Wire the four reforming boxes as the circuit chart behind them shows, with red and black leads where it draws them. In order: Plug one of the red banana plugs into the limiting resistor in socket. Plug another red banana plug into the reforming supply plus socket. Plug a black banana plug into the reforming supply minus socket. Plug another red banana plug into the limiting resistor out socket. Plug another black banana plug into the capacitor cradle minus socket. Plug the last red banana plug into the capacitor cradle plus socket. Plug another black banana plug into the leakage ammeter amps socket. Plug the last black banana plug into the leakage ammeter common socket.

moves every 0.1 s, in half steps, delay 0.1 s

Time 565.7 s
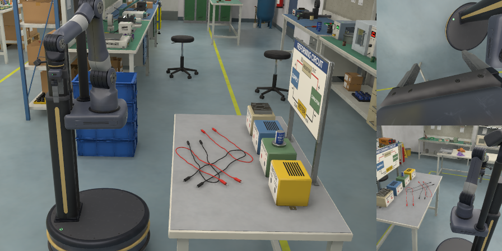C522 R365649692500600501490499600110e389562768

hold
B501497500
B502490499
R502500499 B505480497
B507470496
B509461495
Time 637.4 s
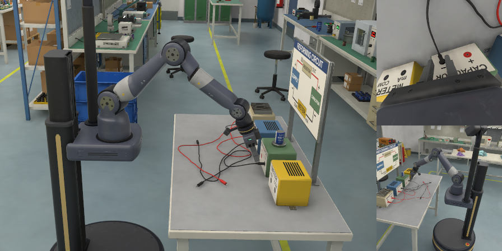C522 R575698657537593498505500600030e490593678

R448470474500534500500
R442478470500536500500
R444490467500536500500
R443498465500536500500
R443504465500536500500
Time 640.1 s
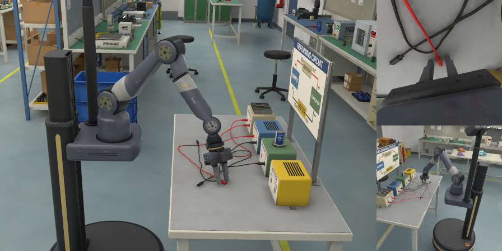C522 R540715633522593470580500560030e485590670

R498500501500500500470
hold
hold
hold
hold
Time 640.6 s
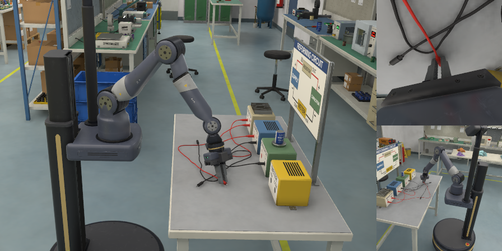C522 R540715634522593470580500560011e485590670

hold
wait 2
R501484502
R502466506
R507448513499490498500
R511438519499480498500
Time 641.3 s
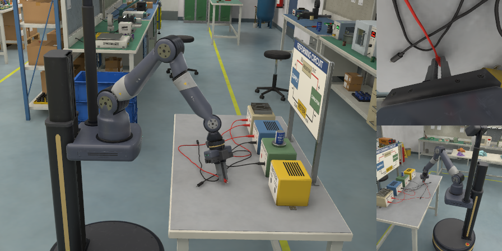C522 R540712634522593470580500560010e483587672

R521432531499472498500
R531432544497464499500
R538444559497462499500
R541464568499464498500
R545484573499464498500
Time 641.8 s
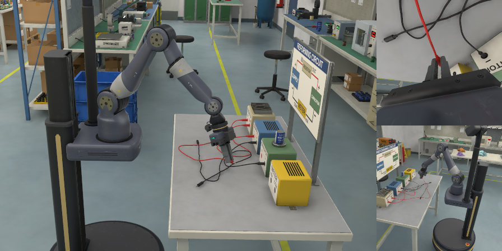C522 R547695644531592476560501580010e475579679

R548500576499462498500
R550510576499462498500
R551518573501462496500
R551528567501462496500
R550534558499464498500
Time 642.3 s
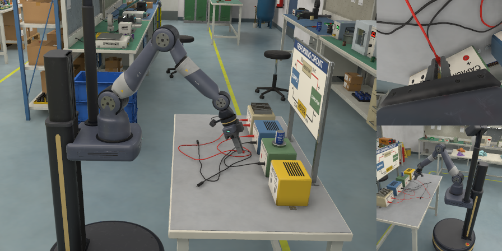C522 R563696666540591489525500597010e482583686

R546536547499468498500
R535534532501476497500
R524526519501484497500
R514516510499488498500
R506506504
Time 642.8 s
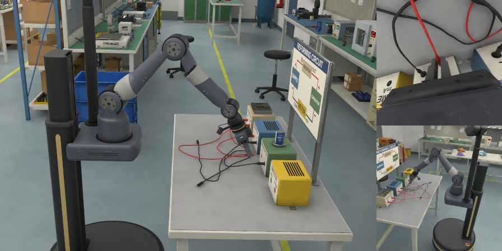C522 R573705676542591499503500600010e490590687

hold
hold
hold
R504496499501500502500
R511496500
R515498499501500502500
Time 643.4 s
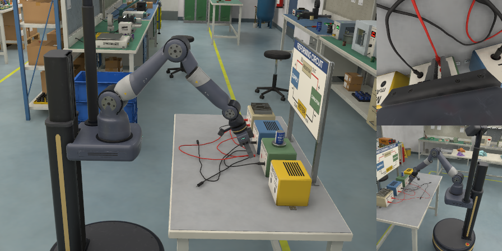C522 R574706677542591500500500600010e491591687

R513500500
R511498500
R509498501
R506498500
R506498500
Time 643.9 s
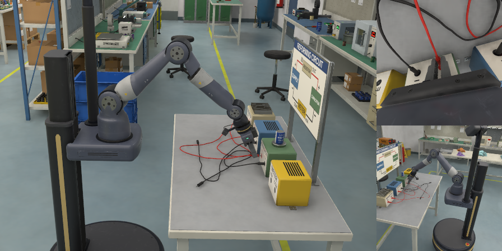C522 R578706677541591500500500600010e493594687

hold
hold
hold
R506498500
R515498499
R519498500
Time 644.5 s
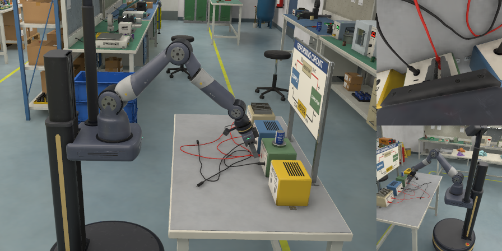C522 R579706677541591500500500600010e493594687

R521498499
R521498499
R519498500
hold
hold
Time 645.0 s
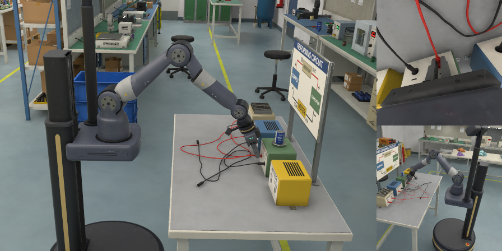C522 R581706677540592500500500600010e495596687

R511498500
R502498499
R497498499
R496498499
hold
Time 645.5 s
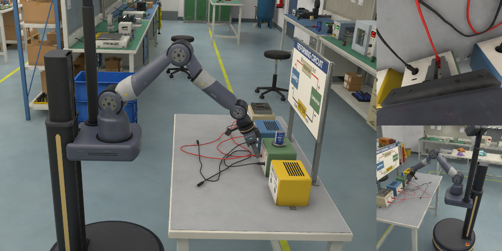C522 R581706677541591500500500600010e494595687

hold
R496496499500500500520
hold
hold
hold
hold
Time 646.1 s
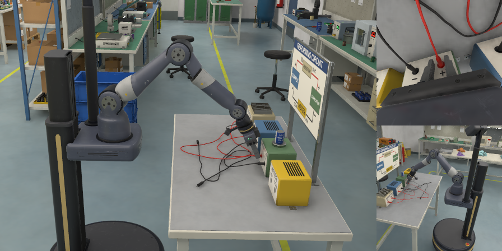C522 R580705677542591500500500600030e494595687

hold
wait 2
R489482500
R478464499500502500500
R472458493500512500500
R473462489500524500500
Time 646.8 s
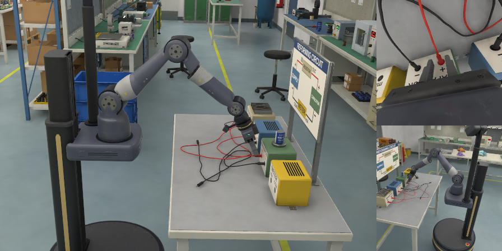C522 R577700676541591498504500600030e490590687

R469466485500532500500
R466472482500536500500
R464476477501536502500
R463480475501536502500
R462484471500536500500
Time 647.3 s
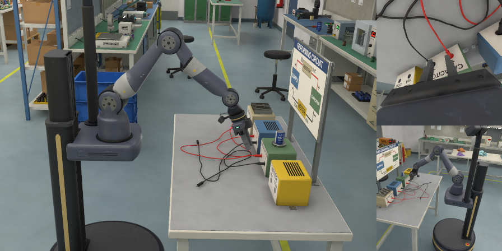C522 R569693672539591487532500595030e484584689

R463488473500536500500
R464492470501536502500
R463492468501536502500
R464494470500536500500
R461496469500538500500
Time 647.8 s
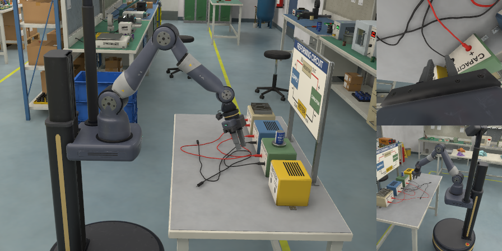C522 R559690664531592475562500578030e479580689

R461498469500538500500
R461498467502536499500
R461500469503536501500
R463500468501536502500
R463500468500536500500
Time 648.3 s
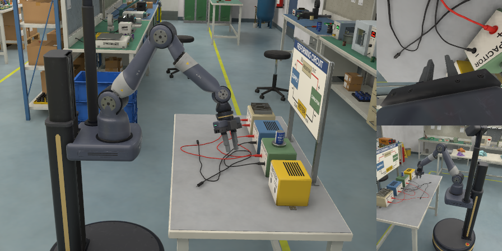C522 R548690654519592466587500549030e476578687

R461500469500536500500
R462500471500536500500
R464502470501536502500
R464504470503536501500
R461506469502536499500
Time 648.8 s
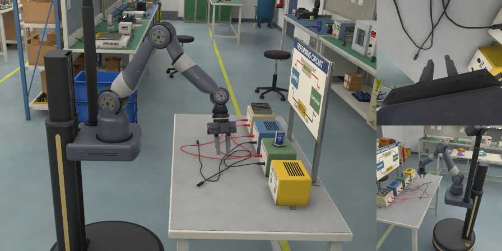C522 R538691646506592462599500516030e475578684

R462508471500536500500
R464510470500536500500
R465512474500534500500
R463516473500536500500
R467518473500536500500
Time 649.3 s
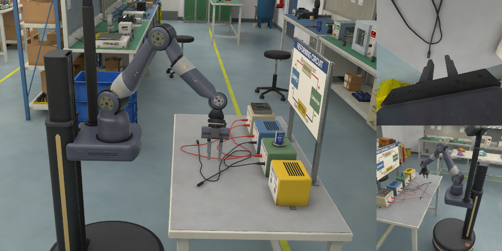C522 R529694639494592462599500485030e476579681

R468520475502536499500
R469524477502534499500
R469526479500534500500
R475524483500530500500
R483522487500526500500
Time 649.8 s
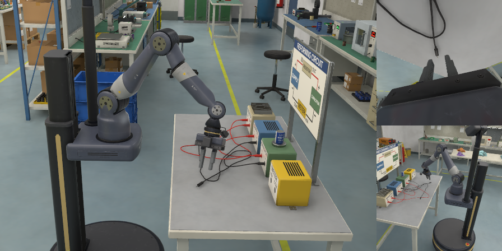C522 R521700633482593467588500453030e478582675

R488516491500518500500
R490512495500512500500
hold
R497500499500502500500
hold
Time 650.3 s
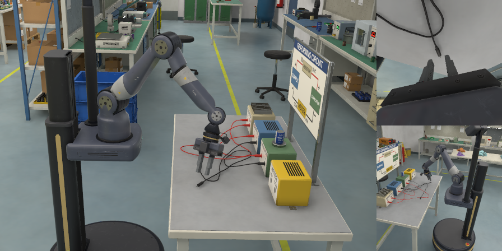C522 R518704631478593469581500442030e481585672

hold
R495512498
R494524494
R493536492500502500500
R493540492
R494534496
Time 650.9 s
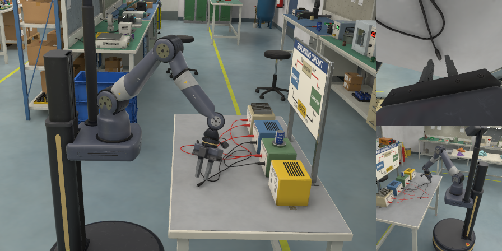C522 R517710629478593470581500441030e483588670

R497522499
R498514501
R500508500
hold
hold
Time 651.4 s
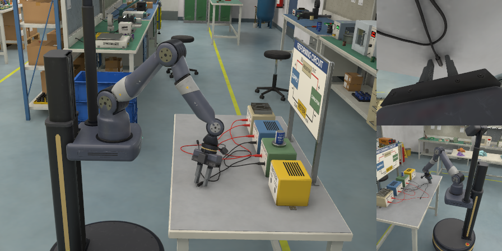C522 R517715629477593470581500441031e485591668

R498502501500500500470
hold
hold
hold
hold
hold
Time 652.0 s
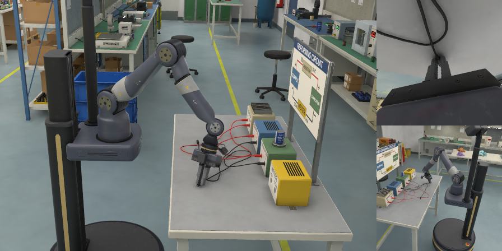C522 R517715629477593470581501441011e486591668

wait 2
R504486499
R508470497499498498500
R510462499499490498500
R510464499500480500500
R514466497500472500500
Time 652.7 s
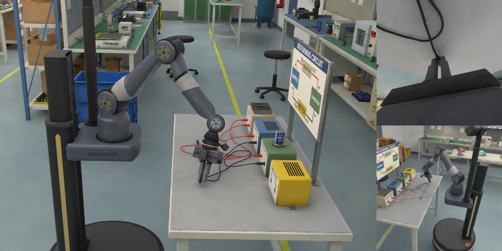C522 R518710629479593469583500444011e483589670

R516468497500466500500
R520470495500464500500
R524472496500462500500
R528474494500462500500
R528476494500464500500
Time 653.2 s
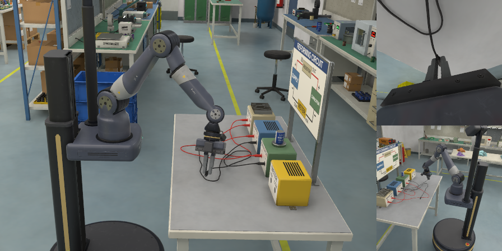C522 R524702628490593464596500473011e479583672

R530480494500464500500
R534484494500464500500
R534488494500462500500
R534490494499462498500
R536492494499464498500
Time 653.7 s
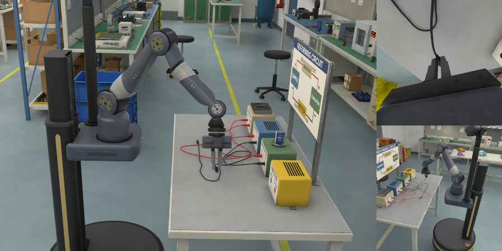C522 R533697626502593463600500508011e477582673

R537496495500464500500
R537498495500462500500
R535498496500462500500
R535500496500464500500
R537502495499464498500
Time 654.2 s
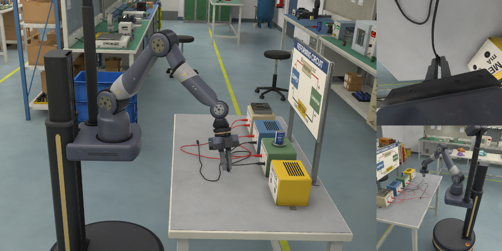C522 R544696625517593467589500545011e479584671

R537504495499462498500
R532504495500464500500
R533504497500464500500
R535504496500462500500
R535504496498462501500
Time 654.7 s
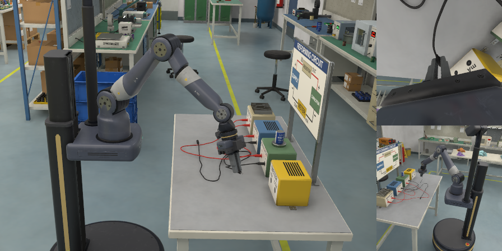C522 R553698623527593474571500571011e481587668

R533506497498462501500
R532508499499464498500
R533510497499464498500
R533512497500462500500
R532512499500462500500
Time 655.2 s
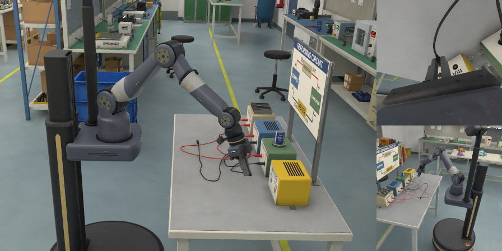C522 R563700622534593484542500591011e485593664

R530512500500462500500
R527514499500464500500
R523516498499470498500
R516512498499476498500
R511508500500482500500
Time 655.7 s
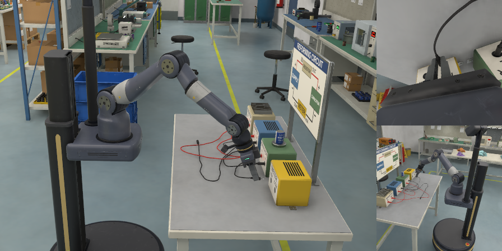C522 R571704622538593496509500600011e489601659

R507504502500488500500
R503500501
hold
R498498501500500500500
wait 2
R507498502
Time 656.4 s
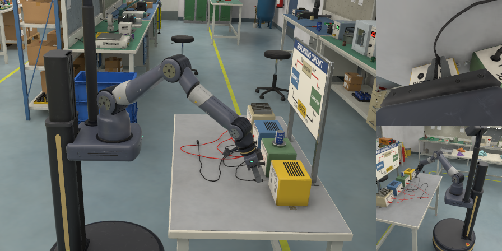C522 R573706622538593500499500600011e490604658

R515498501499498503500
R517496500
R515496501
R511498500
R509498501
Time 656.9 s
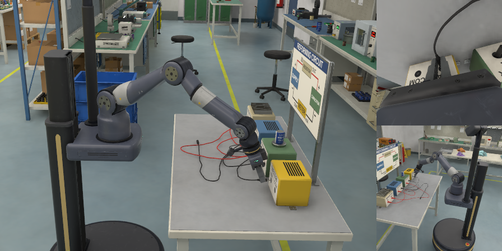C522 R577706622537593500498501600011e492607658

R506498500
R506498500
R504498501
hold
hold
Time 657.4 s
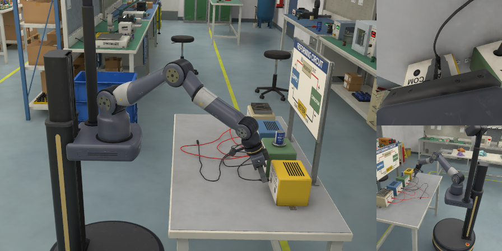C522 R579706622536593500499500600011e493609658

R509498501
R515498501
R520498502
R522498501
R523498500
R522498501
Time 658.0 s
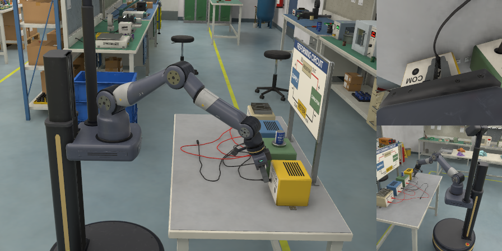C522 R581706622535594500498500600011e495611658

hold
hold
R511498500
R503498501
R498498501
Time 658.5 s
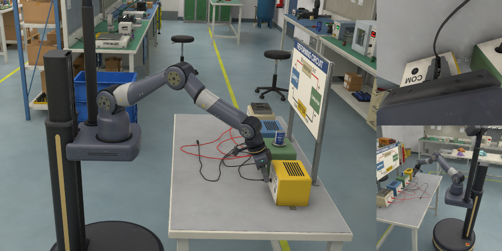C522 R581706622535594500499500600011e495612658

R496498501
hold
hold
R496498501502500499520
hold
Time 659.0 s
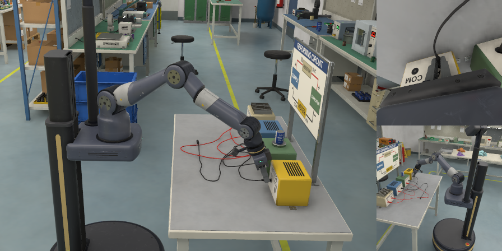C522 R581706622537593500499500600012e494610659

R498498501500500500500
hold
R498498501
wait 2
R488480502
R478460504500498500500
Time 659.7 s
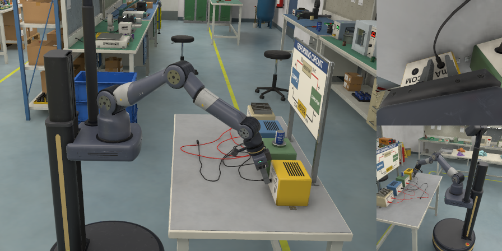C522 R581706622537593500499500600031e494610658

R466446516500488500500
R454444533500476500500
R449452554500470500500
R445464573500466500500
R447478585500464500500
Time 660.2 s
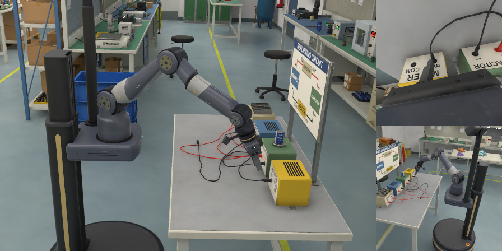C522 R571693629537593506483500599031e486595662

R449488590500462500500
R452496591501462502500
R454500591501464502500
R454500591500464500500
R452500593500462500500
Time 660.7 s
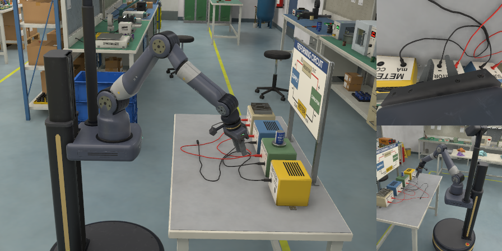C522 R558690653532593518451500587031e478583672

R453498589503464501500
R452498591503464501500
R451500590500464500500
R453500589500464500500
R453498589500464500500
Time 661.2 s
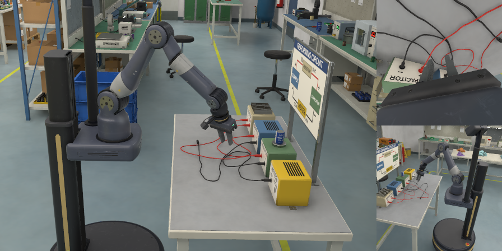C522 R545690679524593528423500564031e473576682

R453498589500464500500
R453500589503464501500
R451502590503462501500
R450508588500464500500
R452514587500464500500
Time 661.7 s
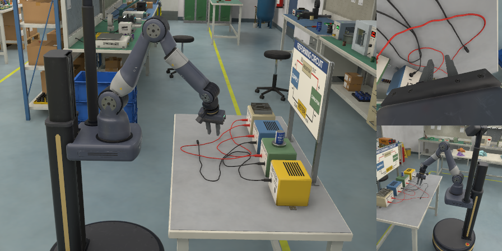C522 R531691706512593535405500531031e468572693

R454524584500464500500
R456534579503464501500
R464540566503468501500
R472540548500474500500
R480534533500482500500
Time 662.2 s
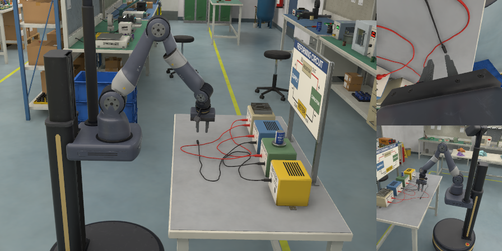C522 R520698726500593537400500501031e472574701

R488524519502488499500
R494512506
R498502501500498500500
R499498498
hold
